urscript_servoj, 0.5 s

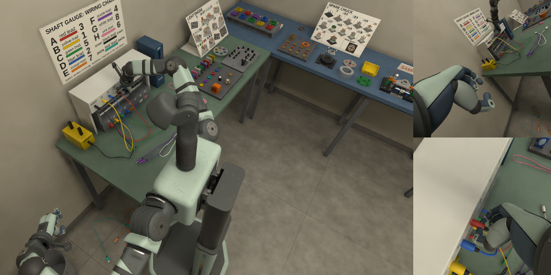R joints 131 33 21 77 38 -25 76, 627 -361 1078, 58 47 -66, -17 -72 -67, 2, tips 13 28 90, 15 48 91, 6 38 53, -9 36 47. L joints 148 101 49 117 58 -32 -98, 391 302 1100, 5 -41 -91, -66 67 -33, 14, tips 14 -21 90, 14 -58 92, 5 -37 62, -8 -34 56. Torso joints 807. Base. Camera -157 462 2106, 19 -59 -79, -91 -40 8
servoj([2.2860, 0.5798, 0.3728, 1.3471, 0.6612, -0.4322, 1.3346]) # right
rq_move(248) # right
set_thumb([0.013, 0.028, 0.090]) # right
set_index([0.015, 0.048, 0.091]) # right
set_middle([0.006, 0.038, 0.053]) # right
set_ring([-0.009, 0.036, 0.047]) # right
servoj([2.5870, 1.7607, 0.8562, 2.0340, 1.0194, -0.5609, -1.7088]) # left
rq_move(212) # left
set_thumb([0.014, -0.021, 0.090]) # left
set_index([0.014, -0.058, 0.092]) # left
set_middle([0.005, -0.037, 0.062]) # left
set_ring([-0.008, -0.034, 0.056]) # left
set_torso([0.807])
set_base([0.000, 0.000, 0.0000])

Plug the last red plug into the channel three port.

servoj([2.2857, 0.5775, 0.3732, 1.3432, 0.6593, -0.4335, 1.3337]) # right
rq_move(239) # right
set_thumb([0.014, 0.026, 0.090]) # right
set_index([0.015, 0.049, 0.092]) # right
servoj([2.5883, 1.7668, 0.8622, 2.0380, 1.0268, -0.5606, -1.7094]) # left
rq_move(213) # left
set_index([0.014, -0.058, 0.091]) # left
set_middle([0.005, -0.037, 0.063]) # left
set_ring([-0.008, -0.033, 0.056]) # left
